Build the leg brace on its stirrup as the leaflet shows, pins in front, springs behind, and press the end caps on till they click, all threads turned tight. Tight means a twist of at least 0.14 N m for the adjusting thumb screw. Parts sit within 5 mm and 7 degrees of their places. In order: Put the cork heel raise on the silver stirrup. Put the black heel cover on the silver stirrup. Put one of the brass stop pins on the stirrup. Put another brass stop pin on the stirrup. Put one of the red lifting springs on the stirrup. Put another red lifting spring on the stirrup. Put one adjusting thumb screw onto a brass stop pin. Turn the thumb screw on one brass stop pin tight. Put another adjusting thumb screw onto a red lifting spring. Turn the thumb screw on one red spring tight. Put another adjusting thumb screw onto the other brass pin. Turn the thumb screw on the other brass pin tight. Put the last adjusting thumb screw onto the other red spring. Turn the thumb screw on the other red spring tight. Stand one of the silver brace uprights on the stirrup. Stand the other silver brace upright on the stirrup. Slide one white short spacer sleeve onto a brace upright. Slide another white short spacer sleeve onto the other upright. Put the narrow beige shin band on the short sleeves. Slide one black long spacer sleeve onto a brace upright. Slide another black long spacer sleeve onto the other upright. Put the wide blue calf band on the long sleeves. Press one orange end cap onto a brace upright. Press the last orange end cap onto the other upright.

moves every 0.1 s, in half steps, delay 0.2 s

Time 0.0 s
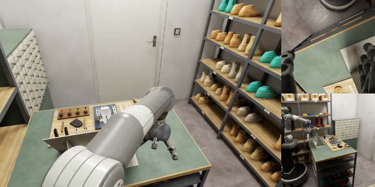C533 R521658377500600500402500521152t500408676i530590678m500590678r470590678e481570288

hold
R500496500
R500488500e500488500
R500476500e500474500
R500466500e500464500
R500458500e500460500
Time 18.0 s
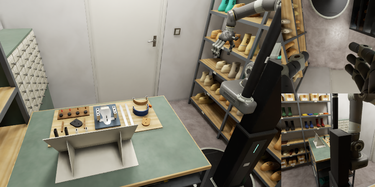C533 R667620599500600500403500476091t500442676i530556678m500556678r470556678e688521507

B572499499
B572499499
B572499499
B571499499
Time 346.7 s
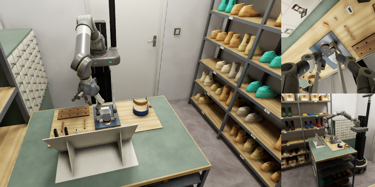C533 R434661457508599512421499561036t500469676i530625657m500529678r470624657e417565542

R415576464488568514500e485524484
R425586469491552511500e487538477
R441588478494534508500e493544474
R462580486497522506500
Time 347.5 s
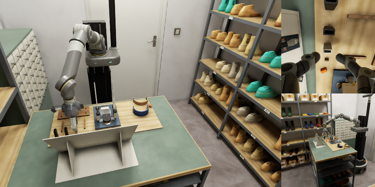C533 R410691447501600501473500596036t500469676i530625657m500529678r470624657e413578535

hold
R500500500
R500502500
R499510499
R499520499
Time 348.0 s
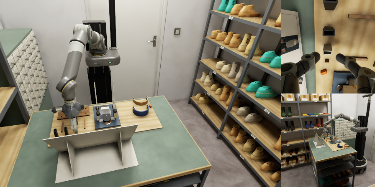C533 R410691447500600500474500596036t500469676i530625657m500529678r470624657e413578535

R499526499
R500528500
R500524500
R500518500499500501500
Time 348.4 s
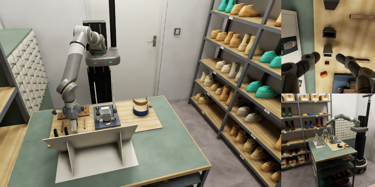C533 R410696447500600500474500596036t500469676i530625657m500529678r470624657e413581534

hold
hold
hold
Rt500504500m500496500
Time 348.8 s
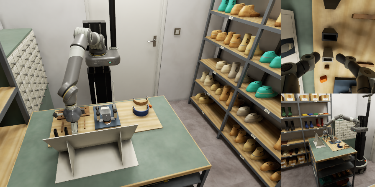C533 R410699447499600500473500596036t500469676i530625657m500529678r470624657e413582533

hold
Rt500504500
Rt500504500m500496500
Rt500504500m500496500
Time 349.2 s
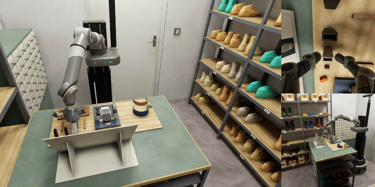C533 R410699447500600500474500596030t500472675i530625657m500525678r470624657e413582533

Rt500504500
Rt500504500m500496500
Rt500499500m500500501
Rt500502499i500498501m500495498
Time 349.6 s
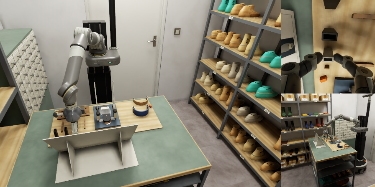C533 R410699447500600500474500596023t500476676i530625657m500522678r470624657e413582533

Rt500505498i500493506m500490496r500496503
Rt500509497i500493506m500486494r500492507
Ri500492506m500487496r500492507
Rt500509497i500492506r500492506
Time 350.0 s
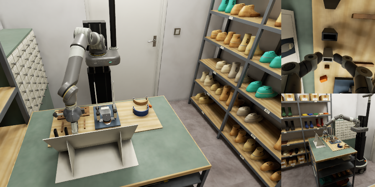C533 R410699447500600500474500596021t500476675i530620661m500520677r470621660e413582533

Ri500492506r500492506
Ri500492505r500492505
Ri500492505r500492505
Ri500492505r500492505
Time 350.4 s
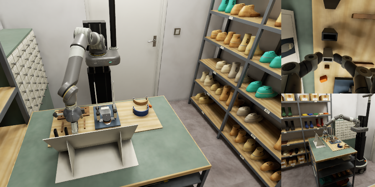C533 R410699447500600500474500596020t500477675i530611668m500520677r470611668e413582533

R500496500i500492505r500492505
R500482500i500492505r500493504
R501466501i500493504
R503450503
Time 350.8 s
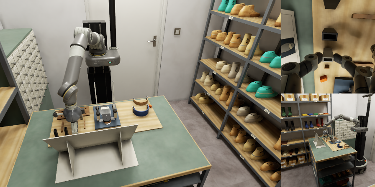C533 R410698447500600500474500596020t500477675i530601673m500520677r470602673e413581534

R507434507
R513410518r500498501
R523392528e505426541
R528384537
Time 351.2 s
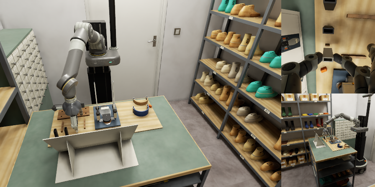C533 R412683449500600499473501596020t500477675i530597676m500520677r470600675e415571539

R530384541
R534384542
R538386544
R536386545
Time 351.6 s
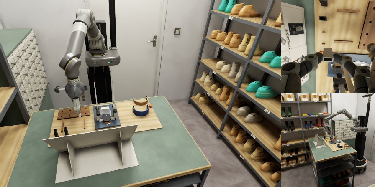C533 R418657457500600499474501596020t500477675i530597676m500520677r470598675e418554551

R535388547
R536388548
R539390548e504460554
R542394548
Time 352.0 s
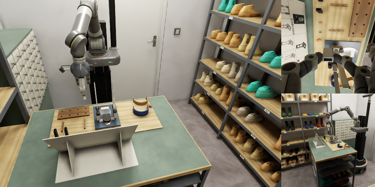C533 R426632468500600499474501596020t500477675i530597676m500520677r470598675e421541565

R538408547
R532434541
R524462529
R515492516
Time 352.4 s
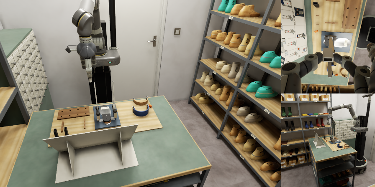C533 R435613478500600499474501596020t500477675i530597676m500520677r470598675e422534576

R507508507
R503508503
R501502501501500499500
hold
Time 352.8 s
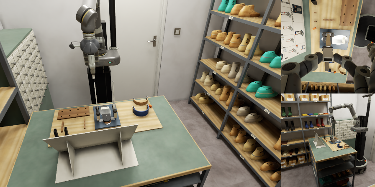C533 R437612480499600499474500596020t500477675i530597676m500520677r470598675e422533578

hold
R499512499503500500500
R499526499504498502500
R500534497504498502500
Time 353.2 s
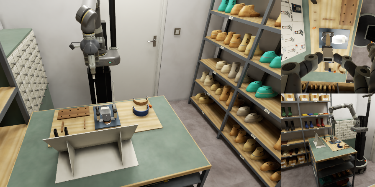C533 R437613480500600501474499596020t500477675i530597676m500520677r470598675e422533577

R500534500504498502500
R499530501503500500500
R500528500
R500538500
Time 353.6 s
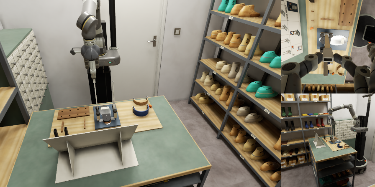C533 R437621480499600504472496596020t500477675i530597676m500520677r470598675e423535574

R500550500
R499550501500500494500
R497542500502500487500
R494540500505500476500
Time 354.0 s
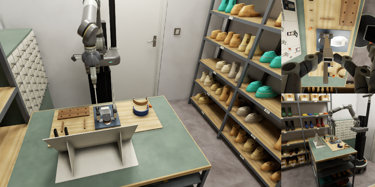C533 R437631480501600504473496596020t500477675i530597676m500520677r470598675e423536572

R493544498508502468500
R492548497510502464500
R492550497511502462500e448528461
R494550500510502461500
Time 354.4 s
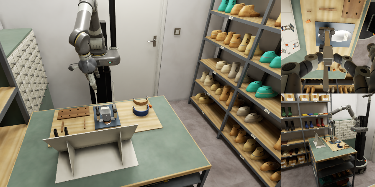C533 R436640480522597510473496596020t500477675i530597676m500520677r470598675e416540566

R493550498510502461500
R494546500510500464500
R496544498507500469500
R497546500504502480500
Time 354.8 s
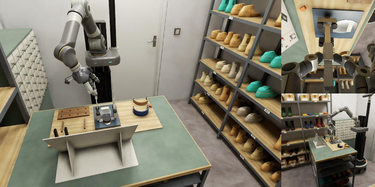C533 R435651480547586517472496596020t500477675i530597676m500520677r470598675e405548557

R499552501502502490500
R501564501502500496500
R501572501
R500566500
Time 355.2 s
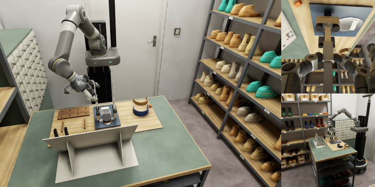C533 R435663480556581519472496596020t500477675i530597676m500520677r470598675e401555550

R499554501
R499538501
R500524500e490510493
R500512500e492504497
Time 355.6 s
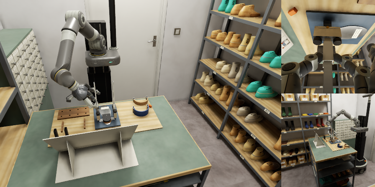C533 R435675480556581519472496596020t500477675i530597676m500520677r470598675e401561546

hold
hold
hold
hold
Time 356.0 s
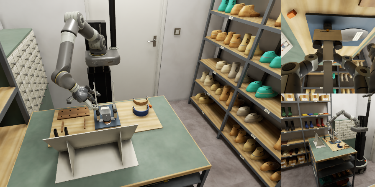C533 R435677480556581519472496596020t500477675i530597676m500520677r470598675e400561546

Rt500504499m500493498
Rt500501500m500499500
Rt500498500m500501500
Rt500497500m500503500
Rt500496500m500504500
Rt500494500i500508496m500506500r500508496
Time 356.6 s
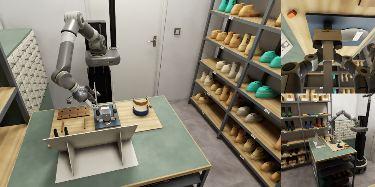C533 R435677480556581519472496596023t500476675i530597676m500522678r470598675e400561546

Ri500516491r500515491
Ri500521487m500504500r500515490
Ri500517488r500512491
Ri500511491r500513490
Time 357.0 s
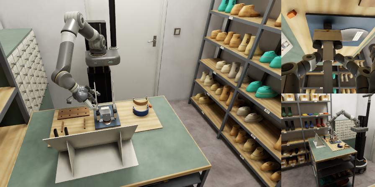C533 R435677480556581519472496596034t500470675i530608670m500527678r470608670e400561546

Ri500508493r500511491
Ri500505496
Ri500505496r500504497
Ri500504496
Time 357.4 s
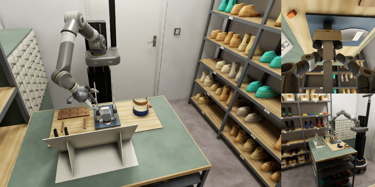C533 R435677480556581519472496596036t500469675i530620661m500529678r470622659e400561546

hold
R496494498i500502498
R489484497
R478468493t500500501i500503497
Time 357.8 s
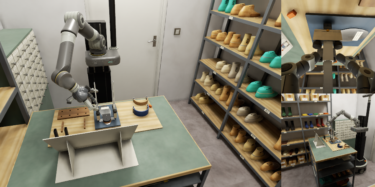C533 R435677480556581519472496596036t500469675i530621660m500529678r470625657e399561546

R468454492i500504496
R465452503t500504500i500503497m500495500
R469458520t500505500
R480468543t500505500m500495500
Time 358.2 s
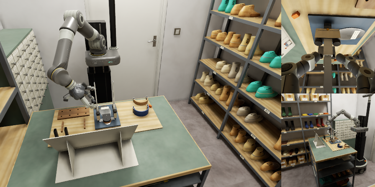C533 R429669479556581519473496596037t500469676i530621660m500529678r470625657e398558549

R493484569500502503500t500505500m500495500
R512500590500502506500t500501500m500499500
R531514602498502507500t500504499i500502498m500494498r500499501
R550524601498502510500t500503500i500504496m500498500r500500499e529450558
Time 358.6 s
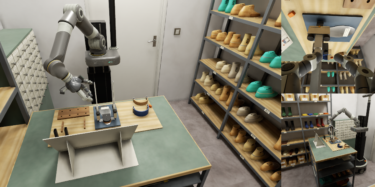C533 R426663490555582518474497596025t500474676i530621660m500523678r470625657e399547559

R564532596498502515500t500503499i500503497m500495499r500499500e538458552
R574536586498502521500t500506498i500500499m500491497r500496503
R585538577496504525500t500501500i500504496m500498500r500503498
R589538567495504527500t500499501m500503501
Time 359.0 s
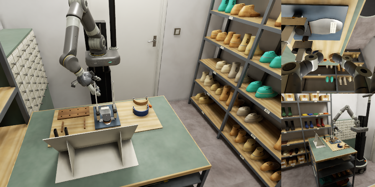C533 R438670512547587515476497597018t500477675i530620661m500519677r470620661e407537571

R590536556496504528500i500505495r500509492
R587534545496504528500i500505496r500505496e567496514
R584532534496504525500i500505496
R578530529496504522500
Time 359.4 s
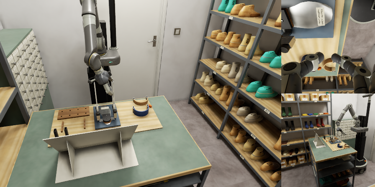C533 R457678526529595510480495598018t500478676i530618663m500519677r470623659e422534576

R571526521498502518500i500505496
R557520515498502513500e577514513
R544516509498502510500e580514522
R542514507497500508500i500502498e578516526
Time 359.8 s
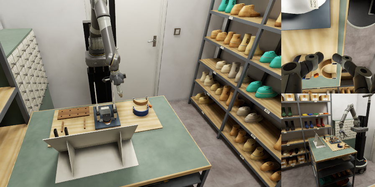C533 R473685532515599508483494598019t500477676i530623659m500520678r470625657e439536578

R541516509498500507500e575518528
R545516507498500507500e575522531
R556518505498500510500i500503497e586532535
R569522504498502510500e596542539
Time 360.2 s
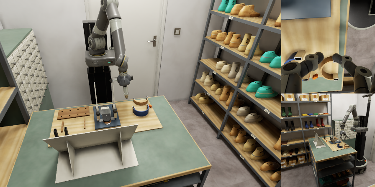C533 R482688533509599507484495599019t500477676i530623659m500520678r470625657e456541584

R578526504497502508500e597552543
R585528501498500507500e595560543
R584528496500500506500e585566539
R565524494498500504500e560554526
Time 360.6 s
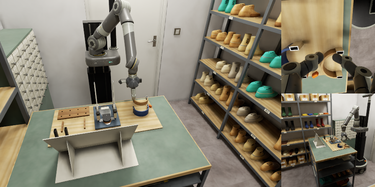C533 R498693534502600506486495599019t500477676i530622659m500520678r470625657e477552593

R540516496e533532515
R516504496e514512506
hold
R499500499
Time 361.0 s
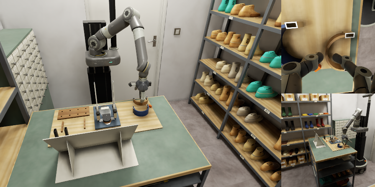C533 R510698533499600505486494599019t500477676i530622659m500520678r470625657e487561597

hold
R499502501
R500508500
R499516499e513516502
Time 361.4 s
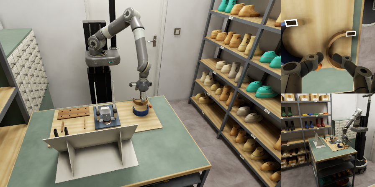C533 R510698533499600505486495599019t500477676i530622659m500520678r470625657e486560597

R499524499e521526508
R500528500e524530508
R500526500e521526508
R499520499e515520505
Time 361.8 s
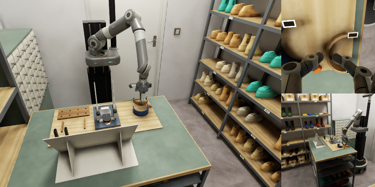C533 R510702533499600505486495599019t500477676i530622659m500520678r470625657e490565598

R500512500e508512503
Re501504501
R499500501
Rt500504500i500502498m500497501
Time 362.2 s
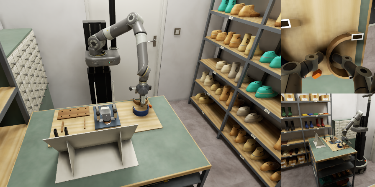C533 R511706533499600505486495599019t500477676i530622659m500520678r470625657e492568598

Rt500505500m500496500
Rt500505500
Rt500505500m500495500
Rt500505500m500495500
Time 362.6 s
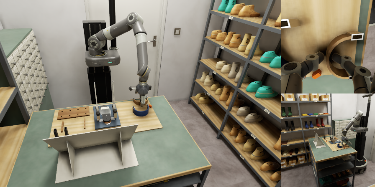C533 R510706533499600505486495599014t500480676i530622660m500518678r470625657e492568598

Rt500505500
Rt500505500m500495500
Rt500501500m500495500
Rt500505498i500502498m500492497r500498502
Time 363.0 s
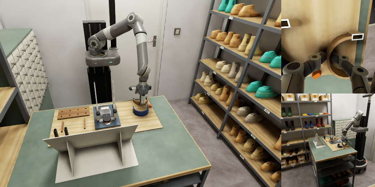C533 R510706533499600505486495599005t500485676i530621660m500513678r470625657e492568598

Rt500510495i500499501m500485492r500494505
Rt500515493i500495504m500479489r500493506
Ri500492506r500493506
Ri500491506m500479490r500492506
Ri500492506r500492506
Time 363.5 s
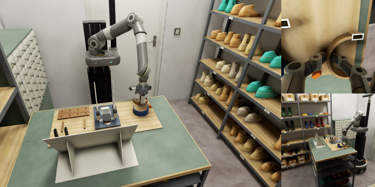C533 R510706533499600505486495599001t500487675i530618663m500511678r470619662e492568598

Ri500492505r500492506
R500498500i500492505r500492505
R499486499i500496503r500493504e504498513
R499468499i500495503r500497502e507496529
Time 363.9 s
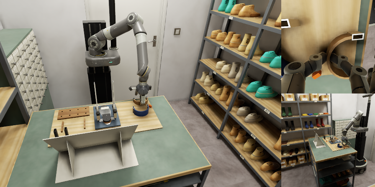C533 R510706533499600505486495599001t500487675i530608670m500511678r470611668e492568598

R494438497r500495503e504488540
R488414492i500502499r500495503e497478544
R478396482r500497502e486468535
R468390475r500498501e471456516
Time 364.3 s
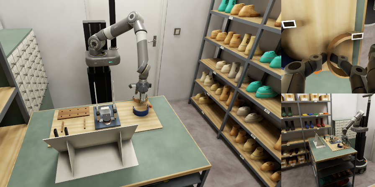C533 R509696532499600505486495599001t500487675i530598676m500511678r470605672e493565606

R460390466
R454394459r500500499
R450400451r500499500
R448402447
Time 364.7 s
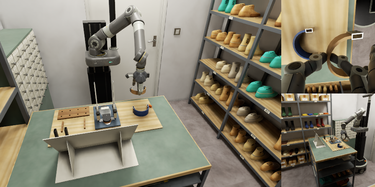C533 R502672526500600505486495599001t500487675i530606672m500511678r470601674e485554608

R446406441r500495502
R444410437
R442416434
R442418431r500497501
